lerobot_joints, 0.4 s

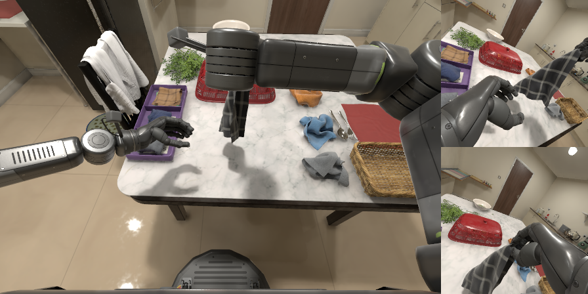R joints 95 20 -82 114 35 -115 106, 500 -54 364, 42 -4 -90, 80 -44 40, 0, tips 16 50 120, 22 59 125, 4 54 123, -13 53 122, -28 55 109. L joints 71 63 -97 113 140 -2 9, 443 99 198, -8 -92 -38, -100 6 6, 39, tips 15 -20 124, 22 -74 126, 4 -74 125, -13 -74 122, -27 -76 109. Torso joints 315. Base. Head 0 52. Camera 79 2 638, 60 0 -80, 0 -100 0
{"right_j1.pos": 95.0, "right_j2.pos": 19.6, "right_j3.pos": -81.8, "right_j4.pos": 113.9, "right_j5.pos": 35.3, "right_j6.pos": -115.3, "right_j7.pos": 105.8, "right_grip.pos": 0, "right_thumb_x.pos": 15.9, "right_thumb_y.pos": 49.7, "right_thumb_z.pos": 120.1, "right_index_x.pos": 21.7, "right_index_y.pos": 59.2, "right_index_z.pos": 125.0, "right_middle_x.pos": 3.6, "right_middle_y.pos": 54.1, "right_middle_z.pos": 123.4, "right_ring_x.pos": -12.5, "right_ring_y.pos": 53.2, "right_ring_z.pos": 121.5, "right_little_x.pos": -28.0, "right_little_y.pos": 55.1, "right_little_z.pos": 109.3, "left_j1.pos": 70.7, "left_j2.pos": 63.3, "left_j3.pos": -97.3, "left_j4.pos": 113.1, "left_j5.pos": 139.8, "left_j6.pos": -1.6, "left_j7.pos": 8.7, "left_grip.pos": 41, "left_thumb_x.pos": 14.8, "left_thumb_y.pos": -19.8, "left_thumb_z.pos": 124.1, "left_index_x.pos": 21.5, "left_index_y.pos": -73.9, "left_index_z.pos": 125.6, "left_middle_x.pos": 3.8, "left_middle_y.pos": -73.9, "left_middle_z.pos": 125.4, "left_ring_x.pos": -12.6, "left_ring_y.pos": -74.3, "left_ring_z.pos": 121.6, "left_little_x.pos": -27.4, "left_little_y.pos": -76.4, "left_little_z.pos": 109.4, "t1.pos": 315.0, "forward.pos": 0.0, "left.pos": 0.0, "turn_left.pos": 0.0, "pan.pos": 0.0, "tilt.pos": 51.9}

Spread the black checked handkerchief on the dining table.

{"right_j1.pos": 105.4, "right_j2.pos": 13.3, "right_j3.pos": -94.5, "right_j4.pos": 104.8, "right_j5.pos": 47.7, "right_j6.pos": -115.5, "right_j7.pos": 121.1, "right_grip.pos": 0, "right_thumb_x.pos": 18.6, "right_thumb_y.pos": 68.0, "right_thumb_z.pos": 109.8, "right_index_x.pos": 20.1, "right_index_y.pos": 42.1, "right_index_z.pos": 118.0, "right_middle_x.pos": 4.6, "right_middle_y.pos": 49.8, "right_middle_z.pos": 121.6, "right_ring_x.pos": -12.5, "right_ring_y.pos": 53.6, "right_ring_z.pos": 121.6, "right_little_x.pos": -27.9, "right_little_y.pos": 55.6, "right_little_z.pos": 109.3, "left_j1.pos": 71.0, "left_j2.pos": 60.1, "left_j3.pos": -100.9, "left_j4.pos": 115.4, "left_j5.pos": 144.6, "left_j6.pos": 11.5, "left_j7.pos": 10.2, "left_grip.pos": 42, "left_thumb_x.pos": 14.9, "left_thumb_y.pos": -19.4, "left_thumb_z.pos": 124.2, "left_index_x.pos": 21.5, "left_index_y.pos": -74.0, "left_index_z.pos": 125.6, "left_middle_x.pos": 3.8, "left_middle_y.pos": -74.4, "left_middle_z.pos": 125.4, "left_ring_x.pos": -12.6, "left_ring_y.pos": -75.3, "left_ring_z.pos": 121.6, "left_little_x.pos": -27.4, "left_little_y.pos": -76.7, "left_little_z.pos": 109.4, "t1.pos": 317.8, "forward.pos": 0.1, "left.pos": 0.1, "turn_left.pos": 0.0, "pan.pos": -0.1, "tilt.pos": 51.8}
